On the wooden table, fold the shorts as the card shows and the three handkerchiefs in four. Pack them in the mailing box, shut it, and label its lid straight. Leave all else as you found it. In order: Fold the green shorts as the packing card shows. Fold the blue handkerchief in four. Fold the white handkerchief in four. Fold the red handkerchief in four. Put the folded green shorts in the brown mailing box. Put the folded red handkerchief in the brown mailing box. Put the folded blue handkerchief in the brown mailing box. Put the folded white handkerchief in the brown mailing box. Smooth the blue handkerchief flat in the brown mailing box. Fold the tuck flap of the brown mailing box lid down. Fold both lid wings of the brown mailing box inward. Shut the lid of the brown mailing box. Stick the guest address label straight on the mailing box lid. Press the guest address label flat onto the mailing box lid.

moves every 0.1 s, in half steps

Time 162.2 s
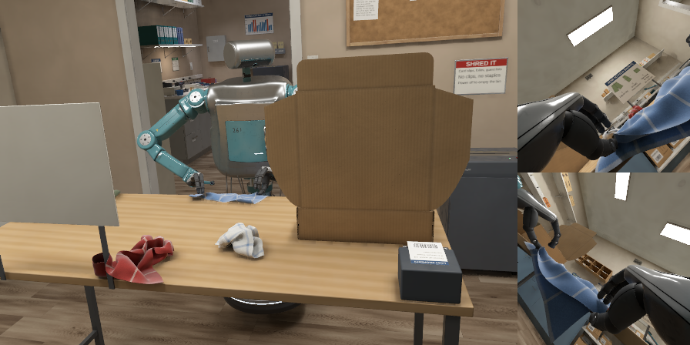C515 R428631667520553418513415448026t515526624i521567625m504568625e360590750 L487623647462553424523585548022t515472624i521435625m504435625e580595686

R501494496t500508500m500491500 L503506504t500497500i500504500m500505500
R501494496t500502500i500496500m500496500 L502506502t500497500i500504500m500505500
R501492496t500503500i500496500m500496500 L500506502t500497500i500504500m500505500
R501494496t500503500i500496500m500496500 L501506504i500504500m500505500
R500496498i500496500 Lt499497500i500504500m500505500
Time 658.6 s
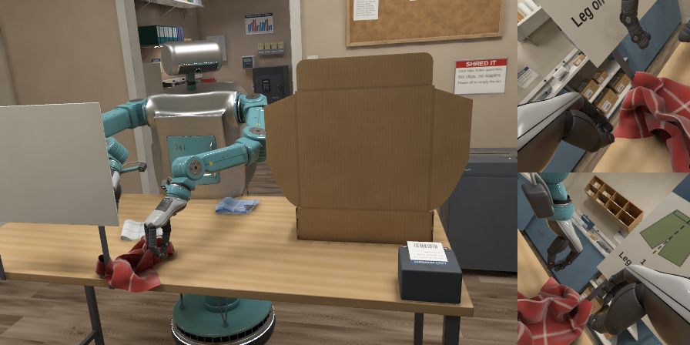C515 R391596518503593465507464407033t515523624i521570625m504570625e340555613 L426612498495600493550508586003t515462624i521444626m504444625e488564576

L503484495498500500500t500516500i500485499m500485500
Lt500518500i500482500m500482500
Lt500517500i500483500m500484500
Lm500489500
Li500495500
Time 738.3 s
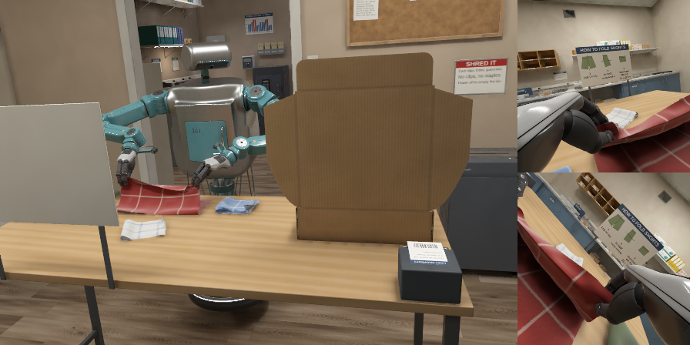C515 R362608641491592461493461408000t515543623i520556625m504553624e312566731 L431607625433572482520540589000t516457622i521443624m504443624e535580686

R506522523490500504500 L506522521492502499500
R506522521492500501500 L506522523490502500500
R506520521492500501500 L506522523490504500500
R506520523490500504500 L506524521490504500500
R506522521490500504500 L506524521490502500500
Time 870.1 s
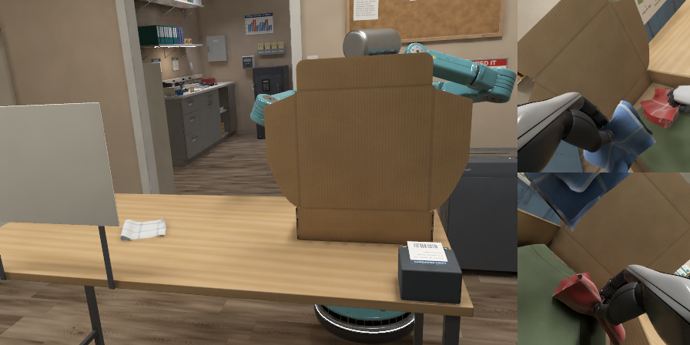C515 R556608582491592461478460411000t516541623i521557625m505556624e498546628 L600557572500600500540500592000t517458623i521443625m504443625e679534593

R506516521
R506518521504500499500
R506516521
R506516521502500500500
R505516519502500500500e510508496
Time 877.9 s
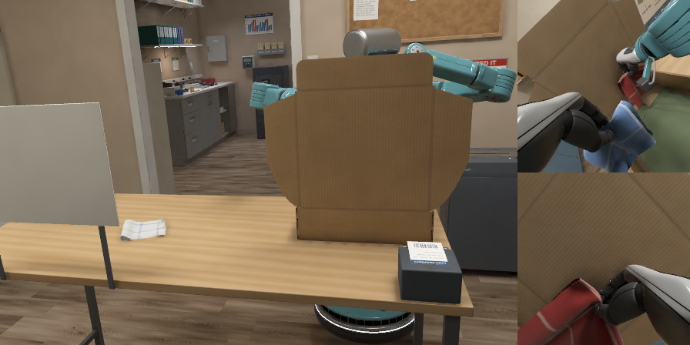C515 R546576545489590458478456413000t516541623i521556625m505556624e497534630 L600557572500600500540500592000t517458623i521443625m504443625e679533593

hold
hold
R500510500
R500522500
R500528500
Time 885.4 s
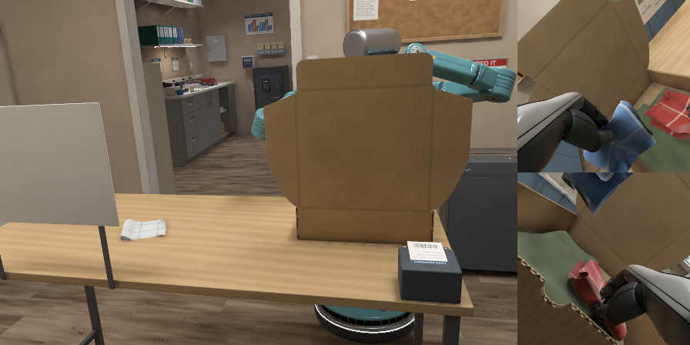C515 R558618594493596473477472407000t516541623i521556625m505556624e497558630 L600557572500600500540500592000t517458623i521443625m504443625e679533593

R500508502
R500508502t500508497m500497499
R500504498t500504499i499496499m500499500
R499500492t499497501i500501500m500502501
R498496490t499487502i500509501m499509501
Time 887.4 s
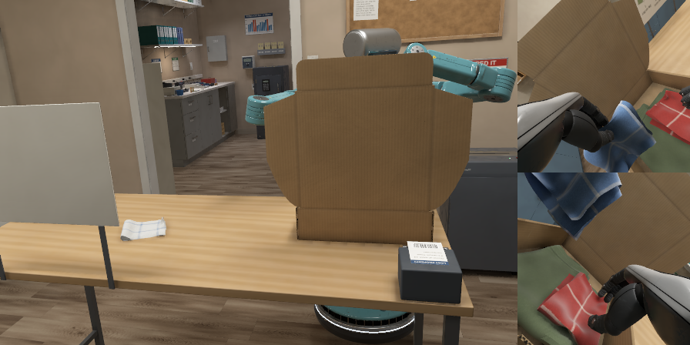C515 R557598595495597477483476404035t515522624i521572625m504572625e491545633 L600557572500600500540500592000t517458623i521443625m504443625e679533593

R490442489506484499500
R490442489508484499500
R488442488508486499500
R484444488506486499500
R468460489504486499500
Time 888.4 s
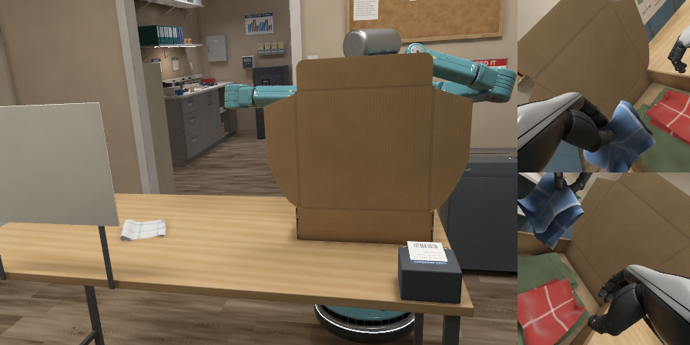C515 R539579590502599483510483402035t515522624i521572625m504572625e471536658 L600557572500600500540500592000t517458623i521443625m504443625e679534593

R436486490500486500500
R436486490500486500500
R438486490500486500500
R441488489500488500500
R463492494500492500500
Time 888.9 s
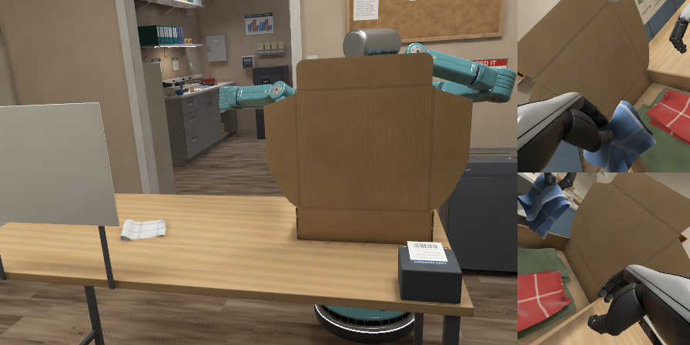C515 R523575587504599483522483404035t515522624i521572625m504572625e465538672 L600557572500600500540500592000t517458623i521443625m504443625e679534593

hold
R500500500
hold
hold
hold
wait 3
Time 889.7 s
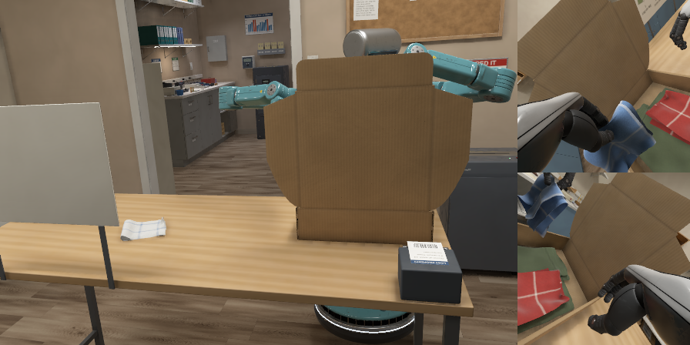C515 R521575587504599484523483404035t515522624i521572625m504572625e465538673 L600557572500600500540500592000t517458623i521443625m504443625e679533593

L498516511500496500500
L495534521500492500500
L494542527500490500500
L494540527502490500500
L494538525502490500500
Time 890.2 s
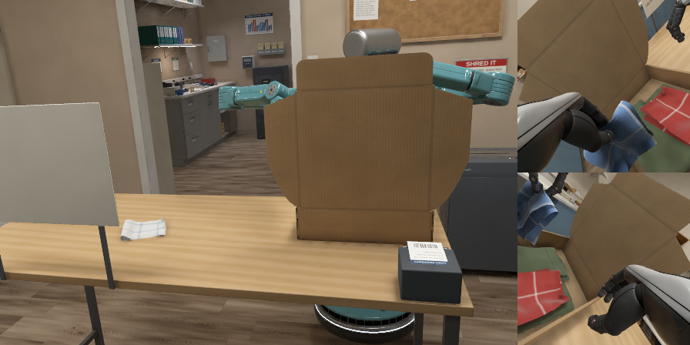C515 R521575587504599484523483404035t515522624i521572625m504572625e465538673 L598566578500600500533500594000t517458623i521443625m504443625e677536592

L494540525500490500500
L492540526500490500500
L492540528500490500500
L494540527500492500500e485512494
Re500494502 L494538525500492500500e487500496
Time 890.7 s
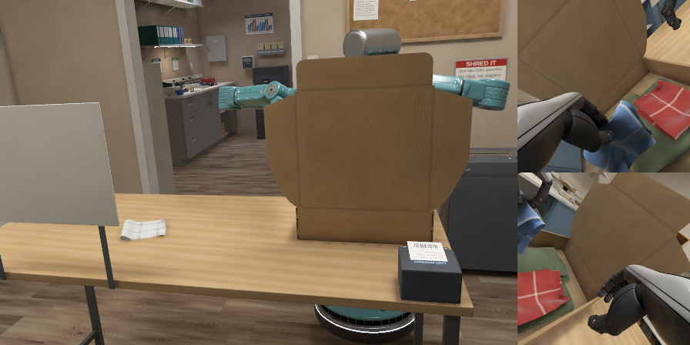C515 R521575587504599484523483404035t515522624i521572625m504572625e465538673 L597575584500600500525500597000t517458623i521443625m504443625e673540591

L496532515502494500500e492492499
L499526504504498499500e500492502
L500524498504500499500
L499522496504500499500
L500522498504500499500
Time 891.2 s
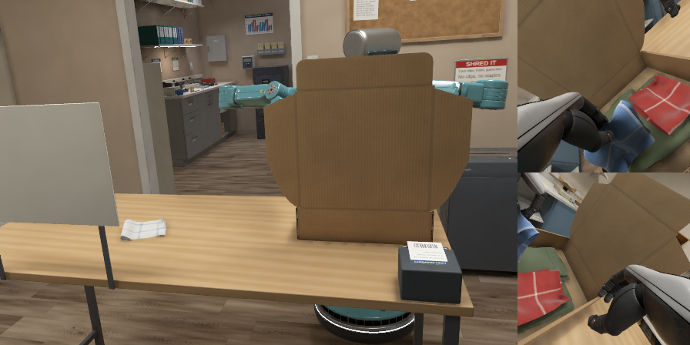C515 R521575587504599484523483404035t515522624i521572625m504572625e465537673 L596583586500600503523497597000t517458623i521443625m504443625e673540591

L500520498504500499500
L500520498
L500520498504500499500
L499516492
L497510484504500499500
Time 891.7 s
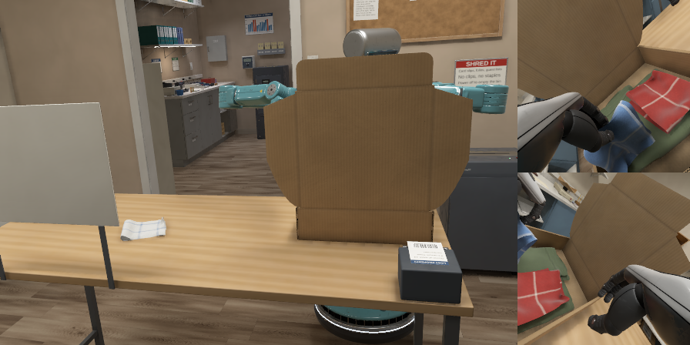C515 R521575587504599484523483404035t515522624i521572625m504572625e465537673 L596588585501600506523494597000t517458623i521443625m504443625e673543590

L495508483
L495506483502500498500
L495506483504500497500
L495506483504500499500
L495508483
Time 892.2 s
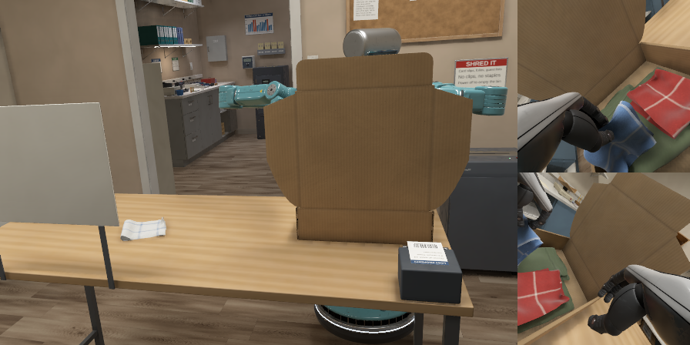C515 R521575587504599484523483404035t515522624i521572625m504572625e465537673 L595590580502600509522491597000t517458623i521443625m504443625e672545590

L495508483502500500500
L495508483
L495506483502500500500
L497506482502500500500
L495508483502500500500
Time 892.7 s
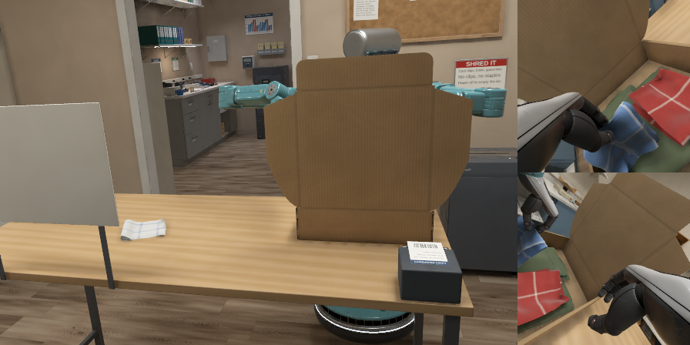C515 R521575587504599484523483404035t515522624i521572625m504572625e465537673 L594592575503599511522489597000t517458623i521443625m504443625e672546590

L495508483502500500500
L495508485502500500500
L498504490502500500500
hold
hold
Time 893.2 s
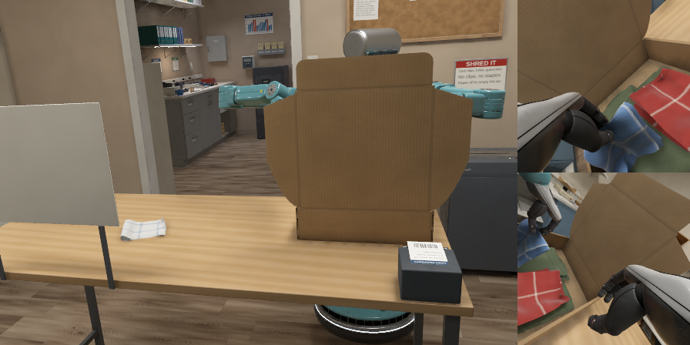C515 R521575587504599484523483404035t515522624i521572625m504572625e465537673 L593593573503599513523487597000t517458623i521443625m504443625e671547590

hold
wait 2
L499504492
L496508487502500500500
L495514483
L495516481502500500500
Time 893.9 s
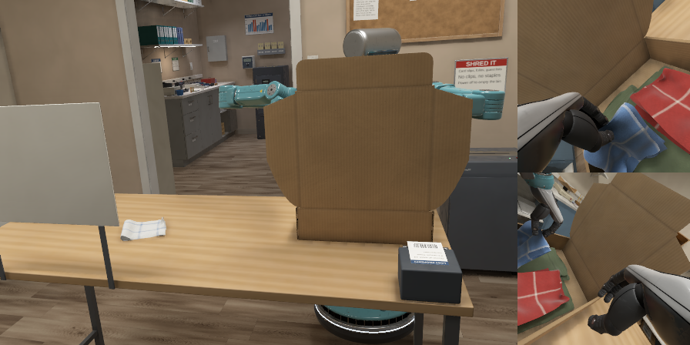C515 R521575587504599484523483404035t515522624i521572625m504572625e465537673 L592595570503599514522486596000t517458623i521443625m504443625e670548590

L495518483502500500500
L495520483
L495522483502500500500e496504499
L497520480
L495518481
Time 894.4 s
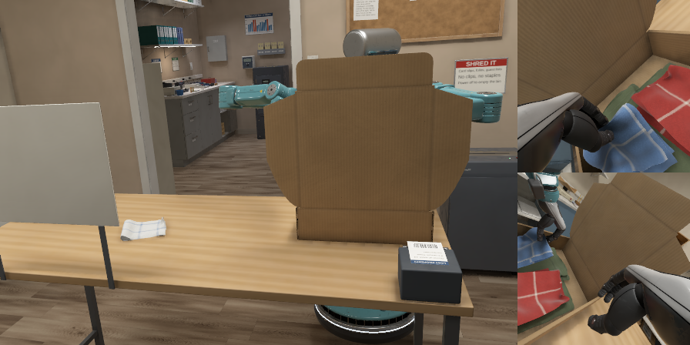C515 R521575587504599484523483404035t515522624i521572625m504572625e465537673 L591600565504599515522484596000t517458623i521443625m504443625e668549589

L495520483502500500500
L495520483
L497520480
L494518479502500500500
L494516479
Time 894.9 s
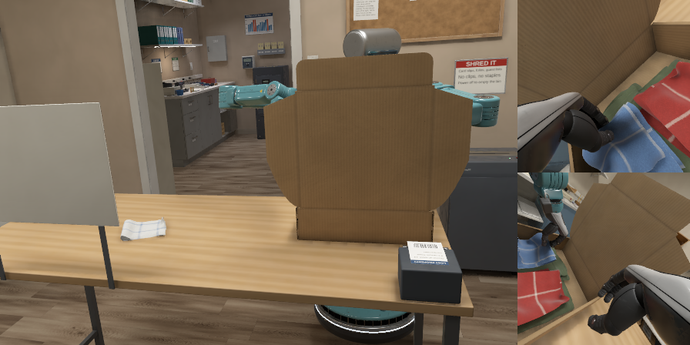C515 R521575587504599484523483404035t515522624i521572625m504572625e465537673 L590605560504598517522482596000t517458623i521443625m504443625e666552589

L494516479502500500500
L494516477
L494516477502500500500
L494516477
L494516477502500500500
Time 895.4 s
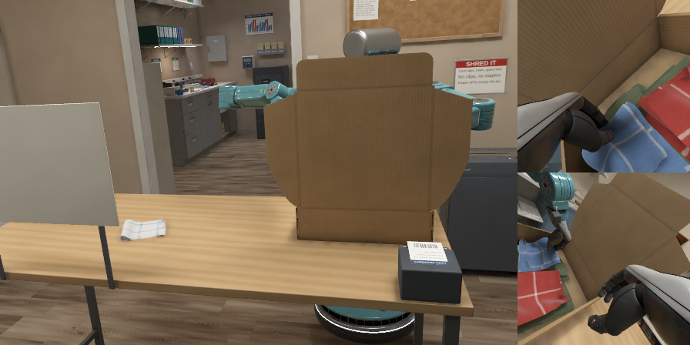C515 R521575587504599484523483404035t515522624i521572625m504572625e465537673 L588609554505598519522480595000t517458623i521443625m504443625e663554589

L494516477
L494514479
L494514479
L494514479i500509497
L494514479
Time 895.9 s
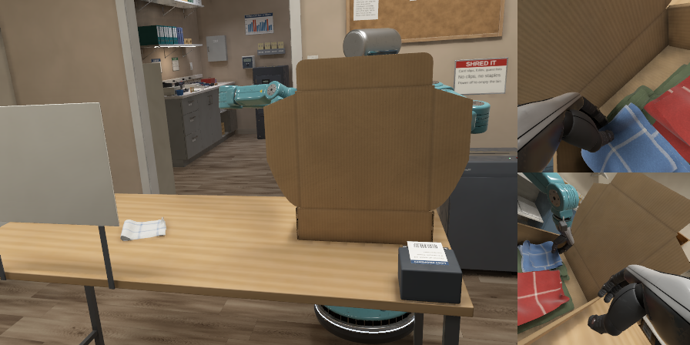C515 R521575587504599484523483404035t515522624i521572625m504572625e465537673 L587613549505598520522479595000t517458623i521443625m504443625e659556589

L494512479
L495512481t500492497
L497510484
L498510488
L499510492
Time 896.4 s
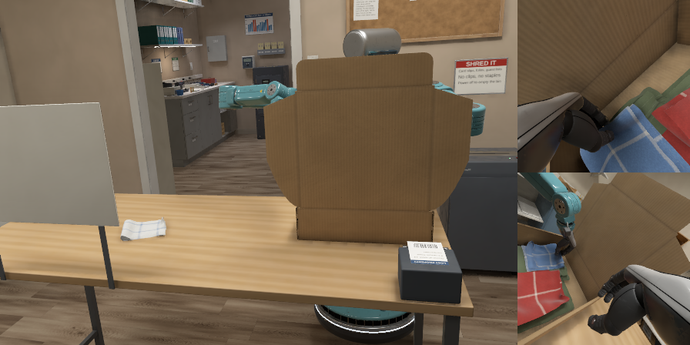C515 R521575587504599484523483404035t515522624i521572625m504572625e465537673 L586616544505598520522479595000t517458623i521443625m504443625e656558589

L497510494
L497510492
L499508492
L499504496
Le498492498
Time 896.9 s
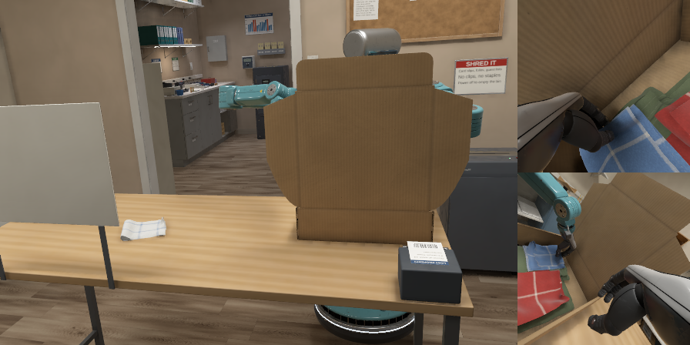C515 R521575587504599484523483404035t515522624i521572625m504572625e465537673 L585619542505598520522479595000t517458623i521443625m504443625e654559589

L500500500
hold
hold
hold
L498502500
L494504499
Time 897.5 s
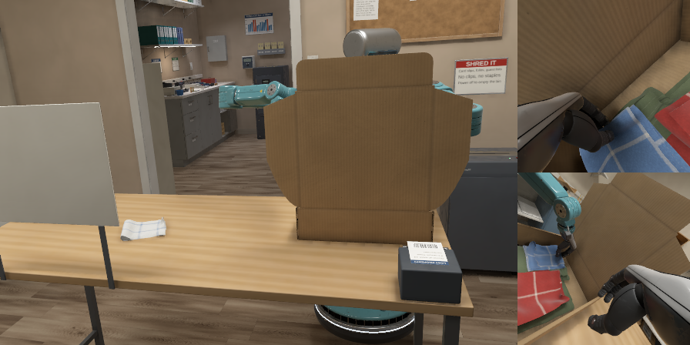C515 R521575587504599484523483404035t515522624i521572625m504572625e465537673 L585619542505598520522480595000t517458623i521443625m504443625e654558589

L494504499
L494504501
L497502505t499496499i499506498m500502499
L499498508t499503501i500501499m500499500
L501496508t498513501i500492500m500492500
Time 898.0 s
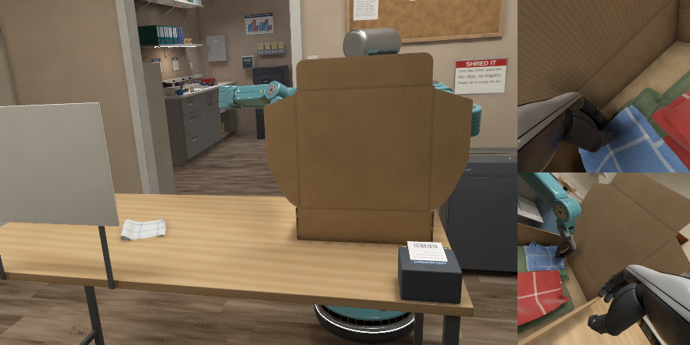C515 R521575587504599484523483404035t515522624i521572625m504572625e465537673 L584619543505598520522480595002t516460623i521443625m504442625e653559589

L503496504t499508501i500497500m500497500
L502496498t499511501i500492501m500493501
L499494496t500504500i500498500m500498500
L499492494t500508500i500493500m500493500
L499492494t500502500i500499500m500499500
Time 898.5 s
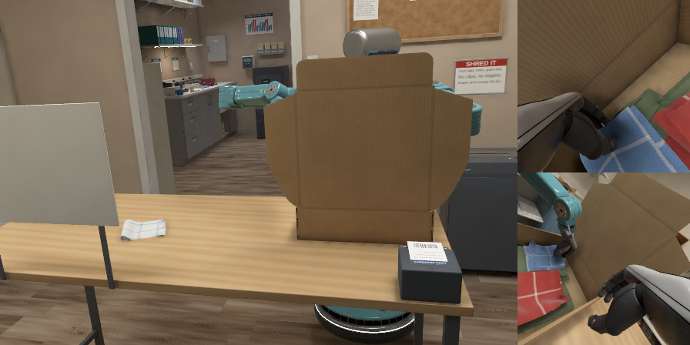C515 R521575587504599484523483404035t515522624i521572625m504572625e465537673 L584618543505598520522480595023t515472624i521434625m504434625e654558589

L499484496t500506500i500494500m500494500
L498474498t500502500i500498500m500498500
L498468500t500506500i500493500m500494500
L500468500t500502500i500498500m500498500
L502468500t500504500i500496500m500496500
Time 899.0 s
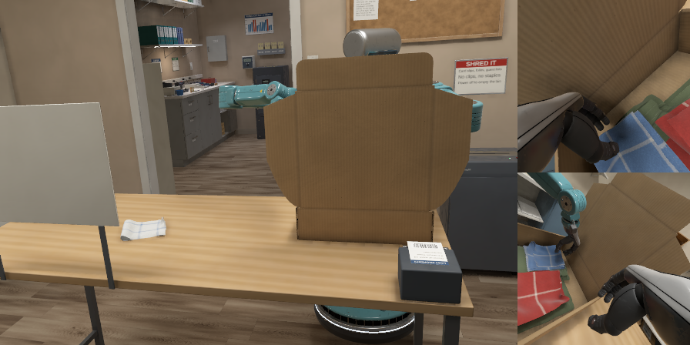C515 R521575587504599484523483404035t515522624i521572625m504572625e465537673 L584611542505598520522480595033t515477624i521429626m504429625e654555589

L500466500
L501458506496504501500
L502452512490508504500
L503448516487508504500
L503446518487510504500e528472499
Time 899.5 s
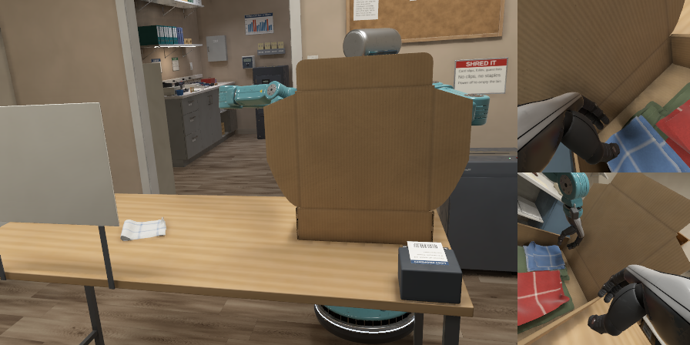C515 R521575587504599484523483404035t515522624i521572625m504572625e465537673 L585598545504599512527488595038t515479624i521427626m504427625e658550588

L501446516487510504500e526470500
L501448516488510504500
L503448516488510504500
L503450516488508504500
R500500500 L502468510492504503500
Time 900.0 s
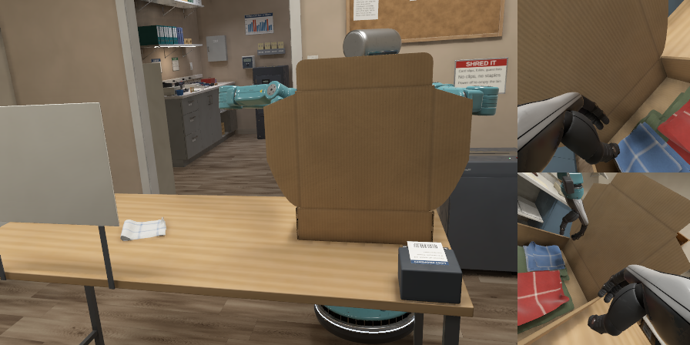C515 R521574587504599483523483404035t515522624i521572625m504572625e465538673 L585586548501600501535499594038t515479624i521427626m504427625e665544589

hold
hold
hold
hold
L497500505500514500500
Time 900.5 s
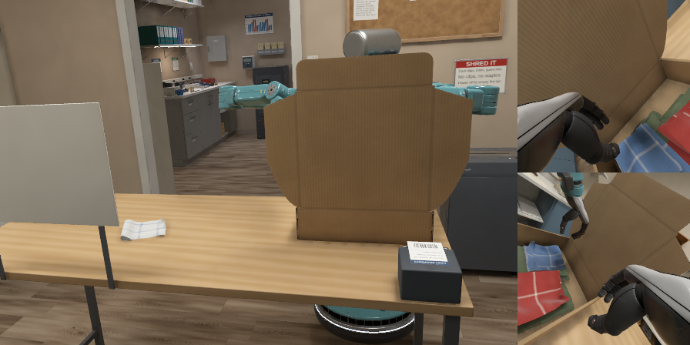C515 R521575587504599484523483404035t515522624i521572625m504572625e465538673 L585585548500600500536500593038t515479624i521427626m504427625e665543589

L495502507500528500500
L495504507500534500500
L495504507500534500500
L493502509500534500500
L495502509500534500500e511500502
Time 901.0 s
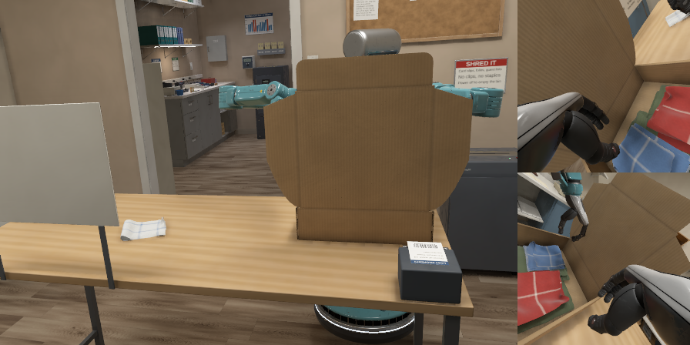C515 R521575587504599484523483404035t515522624i521572625m504572625e465538673 L583585551500600500563500577038t515479624i521427626m504427625e668545589

L495504507500534502500
L495502507500532502500
L493504509500532500500
L493504507500534500500
L493502507500534500500
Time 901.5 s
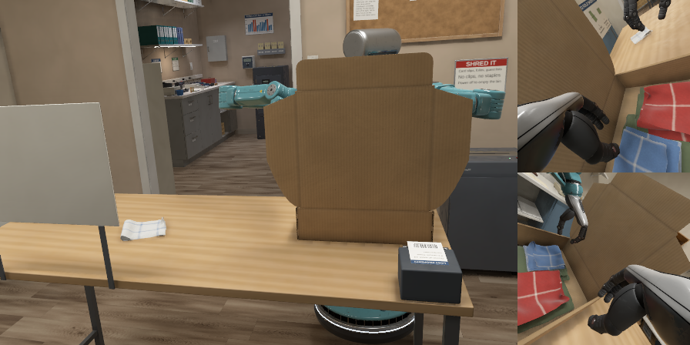C515 R521575587504599484523483404035t515522624i521572625m504572625e465537673 L582586553500600500584500554038t515479624i521427626m504427625e670547590

L493502509500534500500
L495504509500534500500
L495504509500534500500
L493502507500532500500
L493502507500530500500
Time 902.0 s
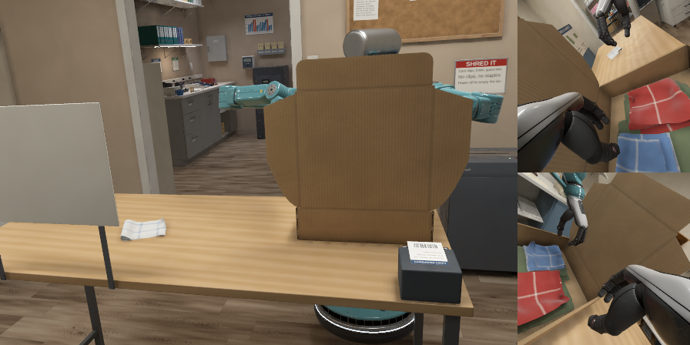C515 R521575587504599484523483404035t515522624i521572625m504572625e465537673 L580587555500600500596500526038t515479624i521427626m504427625e668550589

L497502505500520500500
hold
hold
hold
B500498500
B501495500
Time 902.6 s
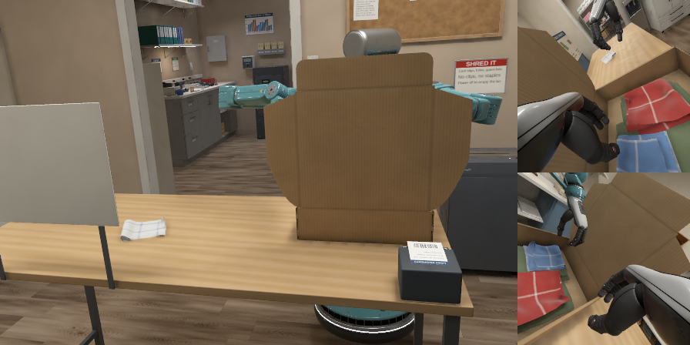C515 R521575587504599484523483404035t515522624i521572625m504572625e465537673 L580587555500600500598500520038t515479624i521427626m504427625e667550589

B502489500
B502483500
B503478500
B504473500
B505468500
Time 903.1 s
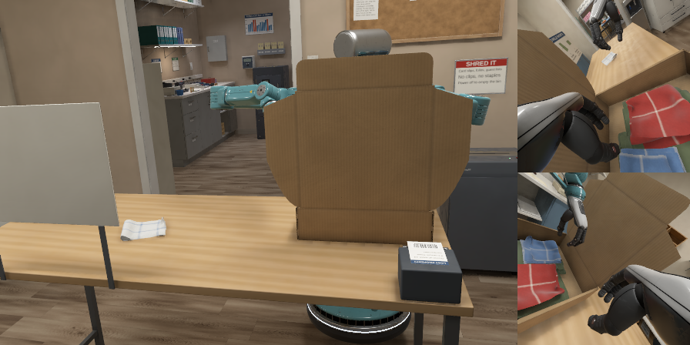C515 R511574588504599484523483404035t515522624i521572625m504572625e455537674 L570587556500600500598500520038t515479624i521427626m504427625e657550590

B505463500
B506458500
B507453499
B507449499
B508446500
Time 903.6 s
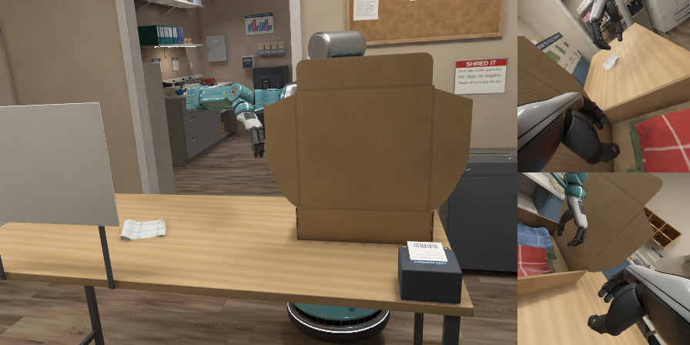C515 R486575590504599484523483404035t515522624i521572625m504572625e430537677 L545587559500600500598500520038t515479624i521427626m504427625e632550593

B508443500
B509440500
B509437500
L498500500 B509434500
B510432499
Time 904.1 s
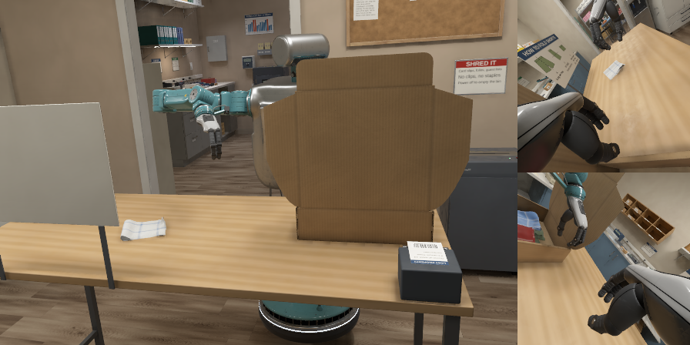C515 R451575594504599484523483404035t515522624i521572625m504572625e395537680 L510587562500600500598500520038t515479624i521427626m504427625e597550596

B510431499
B510430500
B510429500
B510429500
B510430500
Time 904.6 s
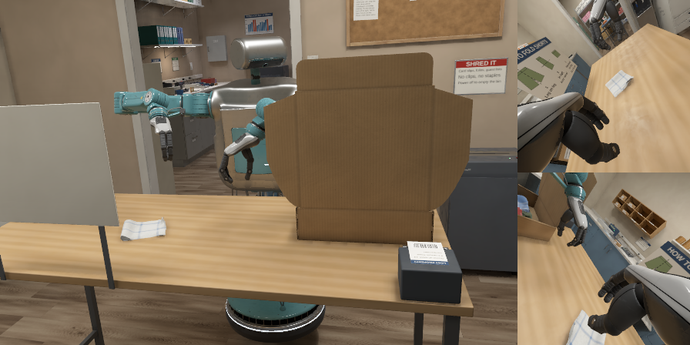C515 R411575598504599484523483404035t515522624i521572625m504572625e356537685 L470587567500600500598500520038t515479624i521427626m504427625e557550600

B510430500
B510431499
B510433499
B509435500
B509438500
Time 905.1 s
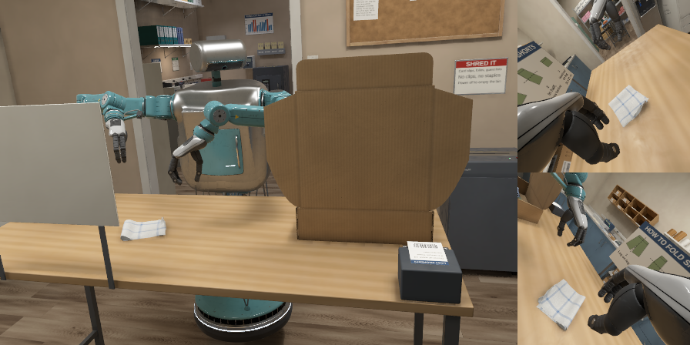C515 R376575602504599484523483404035t515522624i521572625m504572625e317537689 L435587570500600500598500520038t515479624i521427626m504427625e519550604

B509441500
B508444500
B507447500
B507451499
B507455499
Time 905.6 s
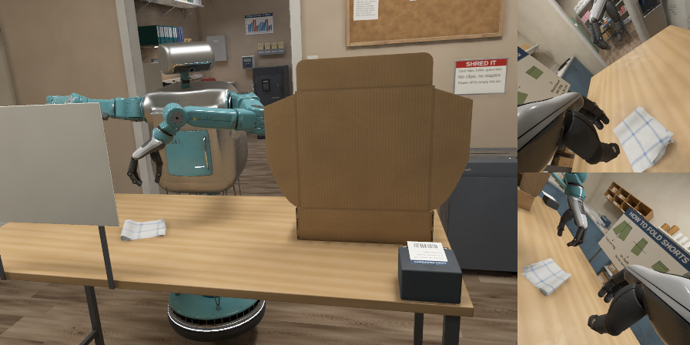C515 R341575606504599483523483404035t515522624i521572625m504572625e286537692 L400587574500600500598500520038t515479624i521427626m504427625e488550607

B506460500
B505465500
B504470500
B503475500
B503480500
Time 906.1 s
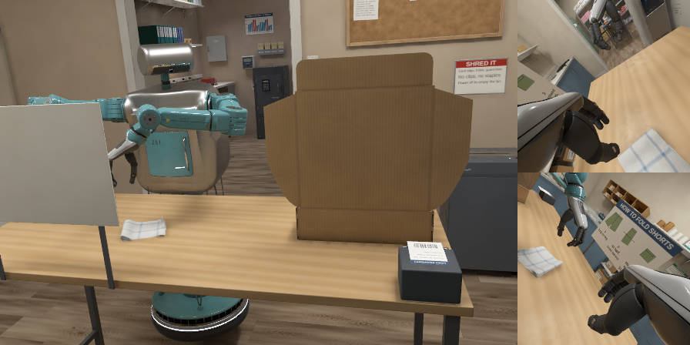C515 R322575608504599484523483404035t515522624i521572625m504572625e267537694 L381587576500600500598500520038t515479624i521427626m504427625e469550609

B502486500
B501491500
hold
hold
hold
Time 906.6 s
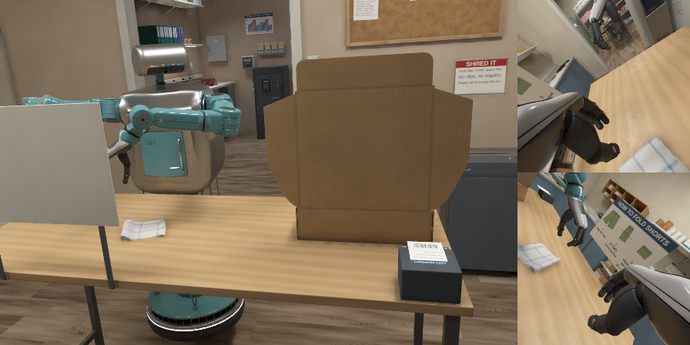C515 R318575608504599483523483404035t515522624i521572625m504572625e263537695 L377587577500600500598500520038t515479624i521427626m504427625e464550610

hold
hold
L502526498
L506554497500500498500
L508566497
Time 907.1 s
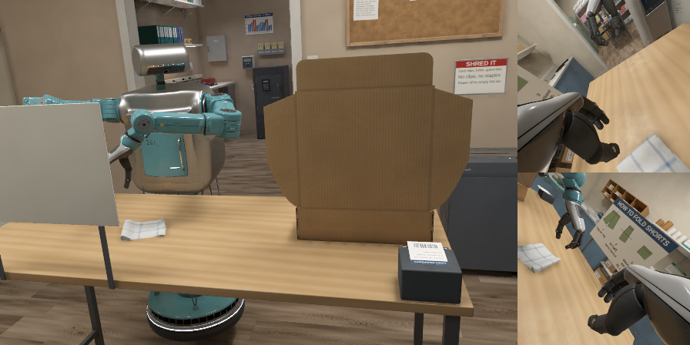C515 R318575608504599483523483404035t515522624i521572625m504572625e263537695 L377591576501600500598500520038t515479624i521427626m504427625e465553610

L506564497502500498500
L505564495502498498500
L505564495
L506564497500500498500
L506564497e499522504
